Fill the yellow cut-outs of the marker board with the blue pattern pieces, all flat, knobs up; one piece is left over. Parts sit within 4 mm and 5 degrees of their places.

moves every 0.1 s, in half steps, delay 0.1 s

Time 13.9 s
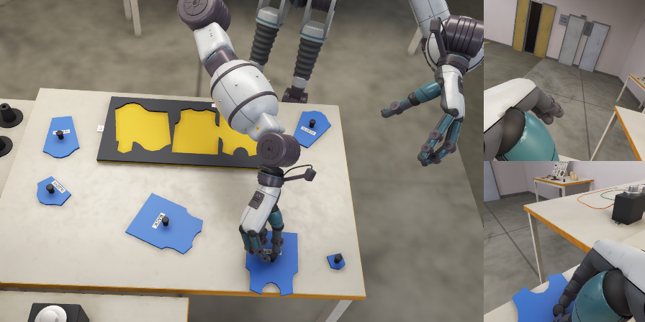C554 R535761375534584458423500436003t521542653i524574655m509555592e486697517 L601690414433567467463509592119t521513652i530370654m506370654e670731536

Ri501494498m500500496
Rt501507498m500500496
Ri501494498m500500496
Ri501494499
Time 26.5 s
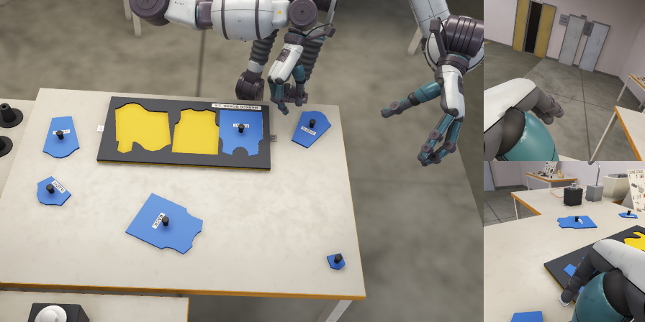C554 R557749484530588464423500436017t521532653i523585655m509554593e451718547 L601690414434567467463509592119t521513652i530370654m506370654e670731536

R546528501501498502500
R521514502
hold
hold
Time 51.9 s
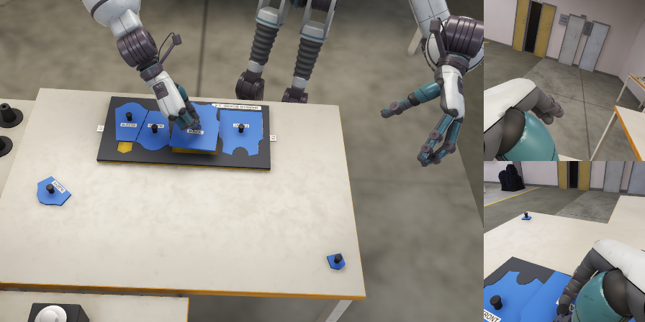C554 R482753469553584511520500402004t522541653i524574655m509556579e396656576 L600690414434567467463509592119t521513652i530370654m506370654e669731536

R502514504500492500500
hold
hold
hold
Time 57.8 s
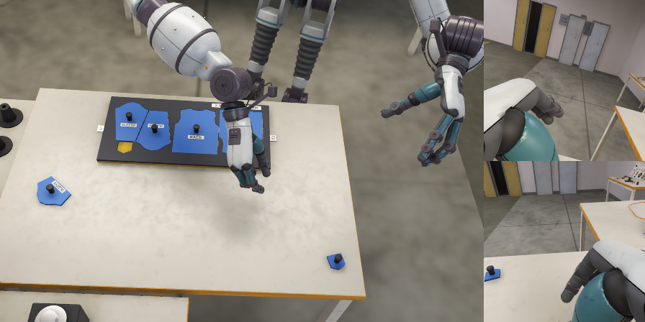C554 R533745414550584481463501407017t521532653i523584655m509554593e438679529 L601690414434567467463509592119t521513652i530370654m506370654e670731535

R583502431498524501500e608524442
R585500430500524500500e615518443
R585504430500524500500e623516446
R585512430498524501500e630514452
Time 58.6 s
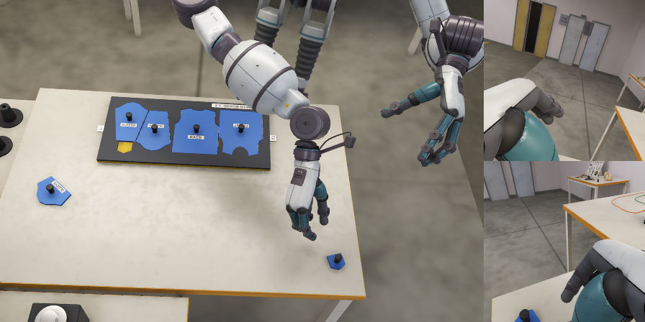C554 R566751384542584465435501424017t521532653i523584655m509554593e489685511 L601690414434567467463509592119t521513652i530370654m506370654e669731536

R519520487499510503500
R507508495
R497502499500502500500
hold
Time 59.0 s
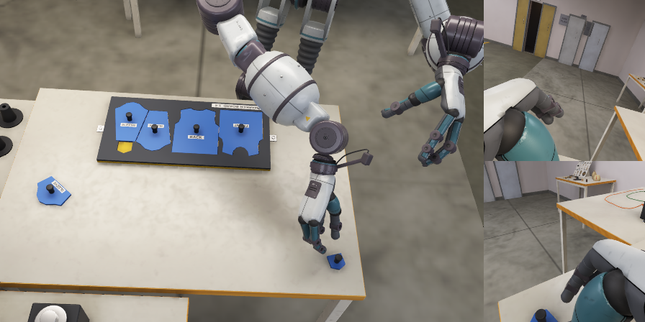C554 R569754381539584462431500428017t521532653i523584655m509554593e496686510 L601690414434567467463509592119t521513652i530370654m506370654e669731536

R503502501
R513512490
R524524476t500501500
R533530470t500504500i500496500
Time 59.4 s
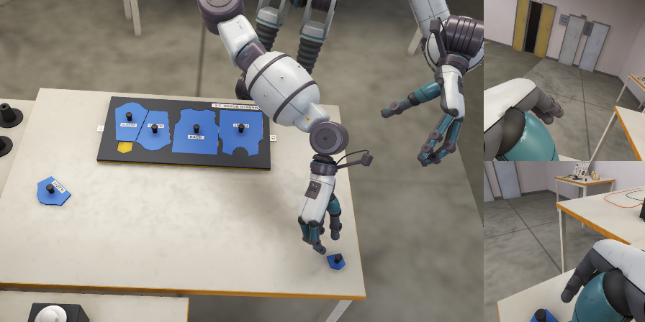C554 R571756380539584463430501428017t521532653i523584655m509554593e502687510 L601690414434567467463509592119t521513652i530370654m506370654e669731536

R529530472t500503500i500497500m500500499
R520520480t500499500i499500500m499500500
R510512489t500502500i500498500
Rt500505500i501495500
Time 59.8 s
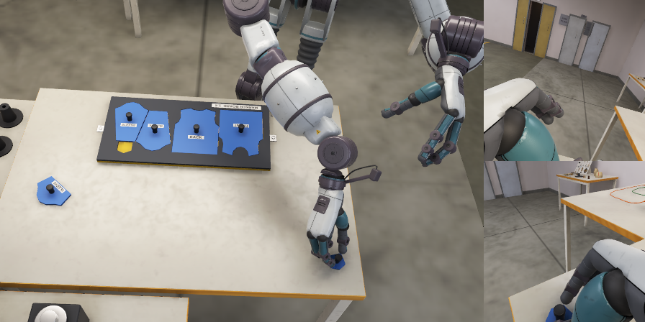C554 R576761375539584463430501428014t521534653i523582655m508554593e516687510 L601690414433567467463509592119t521513652i530370654m506370654e670731536

Rt500509500i501491500
R500500500t500504500i501495500m501500500
Rt500503499i500496499m501500499
Rt501506498i501494498m500499496
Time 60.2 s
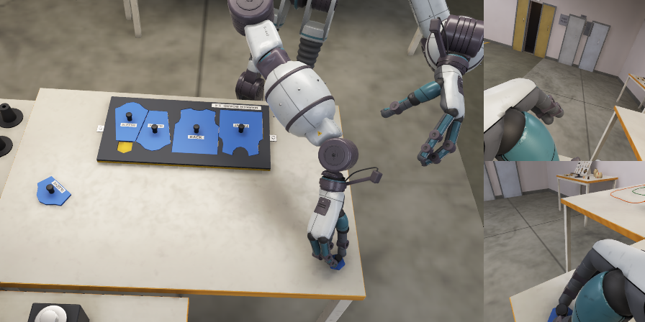C554 R576762374539584462430500428005t521540653i524576655m508554593e516687510 L601690414434567467463509592119t521513652i530370654m506370654e669731536

Ri501494498
Rm500500496
Rt500506499m500500496
Rm500500496
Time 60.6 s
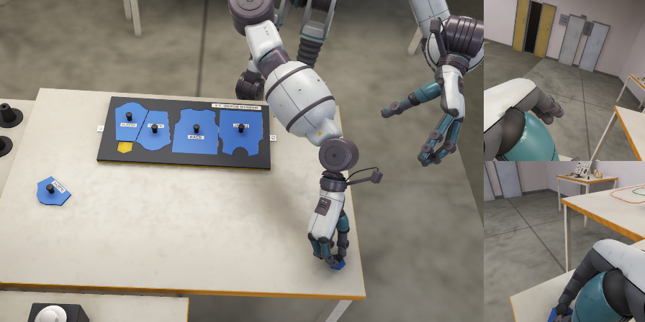C554 R576762374539584462430500428003t522541653i524575654m508554588e516687510 L601690414433567467463509592119t521513652i530370654m506370654e669731536

Rm500500496
Ri501494499m500500496
R500486500
R496468502t501506498m500500496
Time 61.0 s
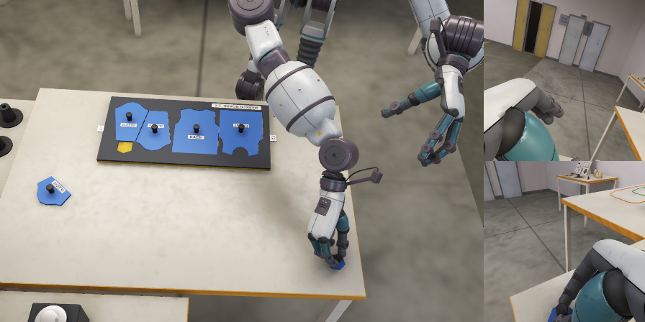C554 R576762374539584463430500428003t521541653i524575655m509554583e516687510 L601690414433567467463509592119t521513652i530370654m506370654e669731536

R482448510499502498500e437482491
R461440521499504498500e406482491
R436448534500504500500t501507499i500493498m500502498e382490500
R418470547502504499500e371502511
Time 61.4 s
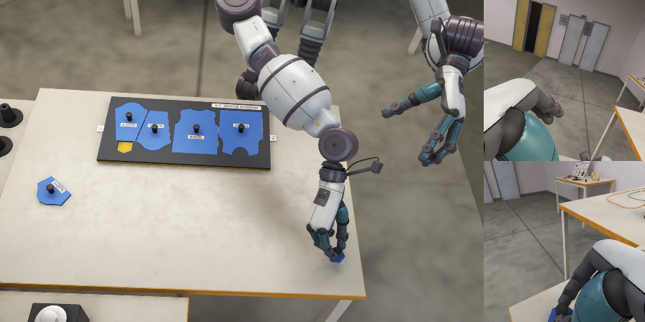C554 R571751377538584461429500430003t521541653i524575655m509554580e498684509 L601690414433567467463509592119t521513652i530370654m506370654e669731536

R407488552502504499500e372508521
R403494553502504499500e379508529
R404500555502506499500e386508535
R404502555502506499500e392506539
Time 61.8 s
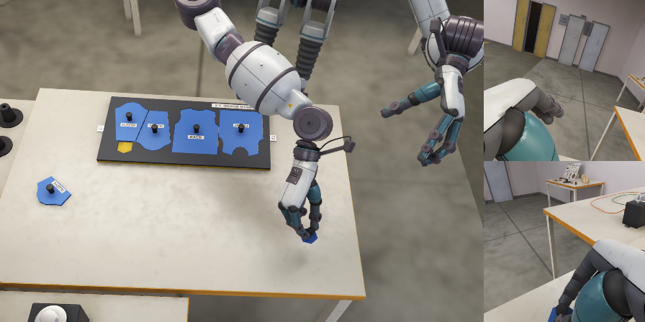C554 R552748388537584460426500433004t521541653i524575655m509556578e473685515 L601690414433567467463509593119t521513652i530370654m506370654e669731536

R404502555502504499500e398504541
R401500554502504499500e400502546
R401502554502506499500e405500548
R401502554502506499500e411500552
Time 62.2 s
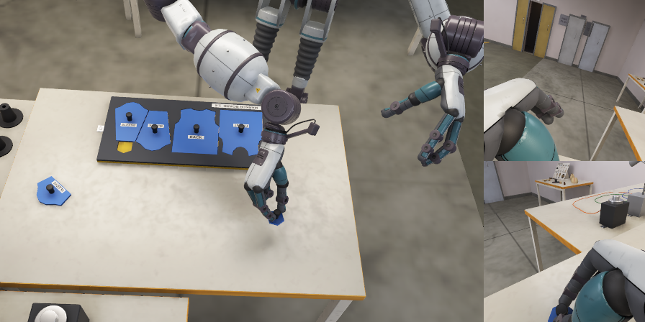C554 R532748399535584458423500436004t521541653i524575655m509556578e452686524 L601690414433567467463509593119t521513652i530370654m506370654e669731536

R404500555502504499500e413498556
R404500555502504499500e416496559
R404502555502506499500e421494559
R401502554500506500500e424492562
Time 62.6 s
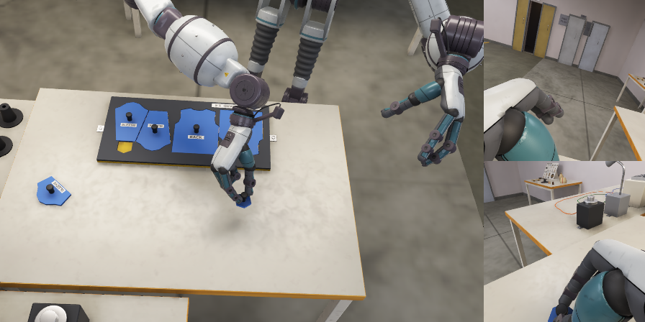C554 R512748411534584457421501439004t521541653i524575655m509556578e434686536 L601690414433567467463509593119t521513652i530370654m506370654e669731536

R403502553500506500500e426492565
R404502555502504499500e431490567
R404500555502504499500e434488568
R403498553500506500500e437486571
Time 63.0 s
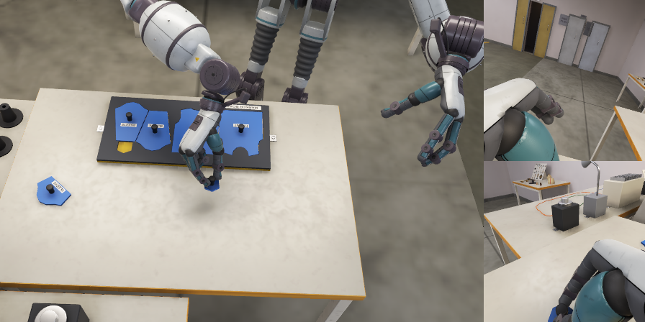C554 R491748422533584456419501442004t521541653i524575655m509556578e419683550 L601690414433567467463509593119t521513652i530370654m506370654e669731536

R406502554500506500500e442486571
R405500553502506499500e444484572
R405500553502506499500e447482573
R406500554e451480576
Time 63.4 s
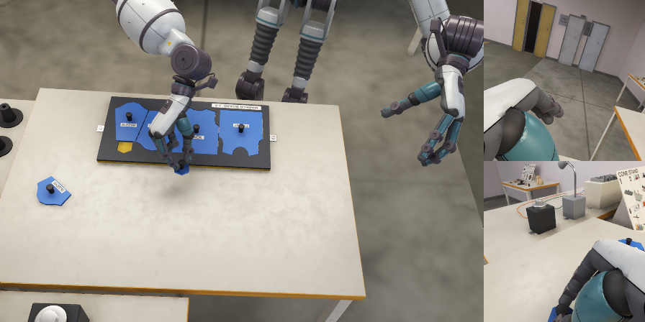C554 R471748434531584455416502446004t521541653i524575655m509556578e408681566 L601690414433567467463509593119t521513652i530370654m506370654e670731536

R404498555500504500500e455478577
R404498555500506500500e459478577
R406504554502506499500e463480575
R407506552502506499500e469480573
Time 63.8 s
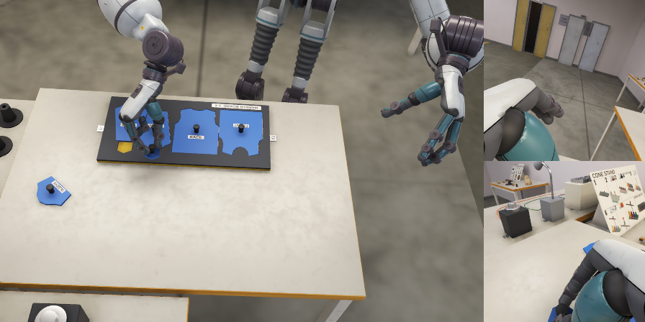C554 R451748445529584454414502449004t521541653i524575655m509556578e399676582 L601690414433567467463509593119t521513652i530370654m506370654e669731536

R419520544500506500500e477488562
R437532536500504500500
R462536523500504500500
R480524509
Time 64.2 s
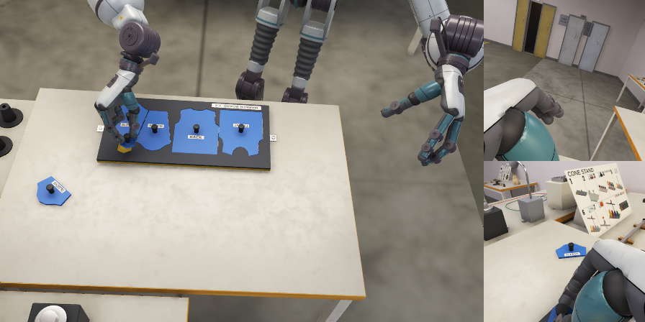C554 R435753454528584453412502452004t521541653i524575655m509556578e395675593 L601690414433567467463509592119t521513652i530370654m506370654e669731536

R496514502
hold
hold
hold
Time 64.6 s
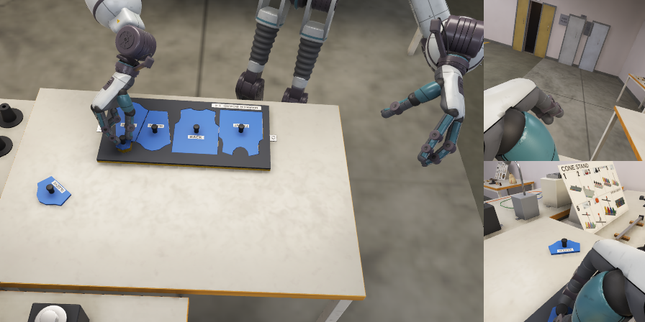C554 R434755454527584453412502453004t521541653i524575655m509556578e396676593 L601690414433567467463509592119t521513652i530370654m506370654e669731536

R501508502495502504500
R503514501490504507500t502507498
R505518502489502509500
R503512503489500509500
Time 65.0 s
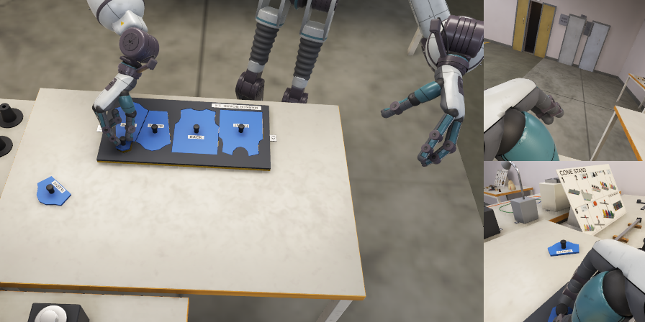C554 R434758454523582448411496454004t522541653i524575655m509556578e396680594 L601690414433567467463509592119t521513652i530370654m506370654e669731536

R505508507
R506506508
R503502503503500497500
R499506498508500492500e498486490
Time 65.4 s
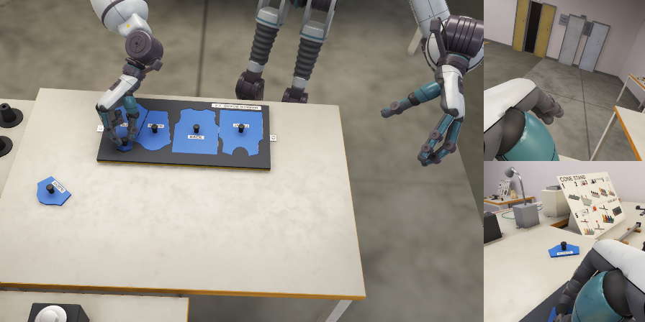C554 R435759456522581446412493454004t522541653i524575655m509556578e397681595 L601690414433567467463509592119t521513652i530370654m506370654e669731536

R495508493512500488500
R494508492516500486500
R496506495511500491500
hold
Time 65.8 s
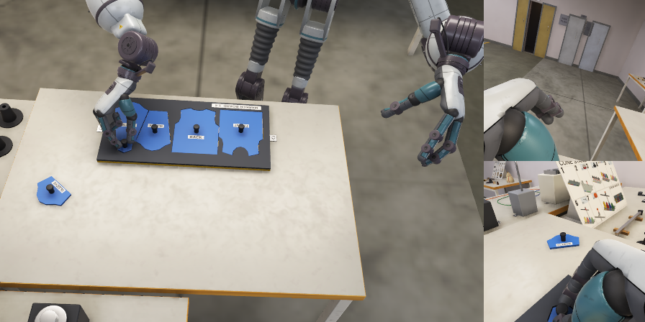C554 R434760454529584453411504454004t522542653i524575655m509556578e396678592 L601690414434567467463509592119t521513652i530370654m506370654e669731536

hold
hold
Rt500503499i500497499
R500502500t499500500i500499500
Rt500499500i500501500
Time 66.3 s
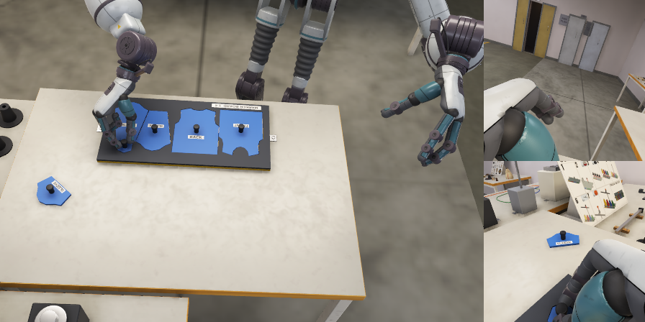C554 R434760455529584453411505454004t522541653i524575655m509556578e396678592 L601690414433567467463509592119t521513652i530370654m506370654e669731536

R500500500
Rt500499500i500501500
Rt500498500i500501500
R499496503t500495500i499505500m500500501
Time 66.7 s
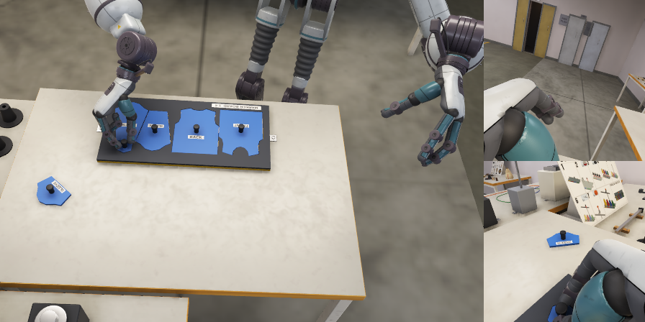C554 R434760455529584453411505454006t522540653i524576655m509556578e396678592 L601690414433567467463509592119t521513652i530370654m506370654e669731536

R496492506t500492500i499508500m500500502
R492482517t500489500i499511500m500498508
R487472530t500488500i499511500m500498510
R483466536t500490500i499509500m500500506
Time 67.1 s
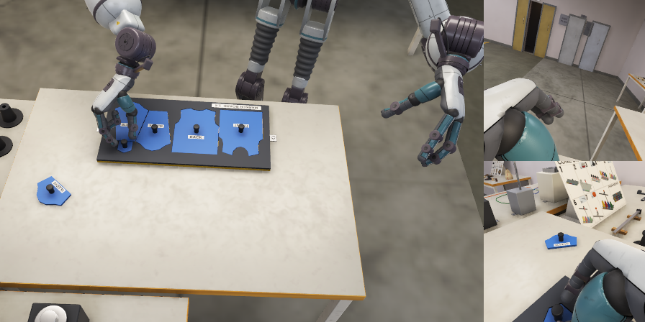C554 R433757458528584453411504454022t522528653i523588655m509554586e395676596 L601690414433567467463509592119t521513652i530370654m506370654e669731536

R481462541m500501505
R477444543m500500503e480458548
R473424547m500499504e477446558
R471412548m500500502e479444562
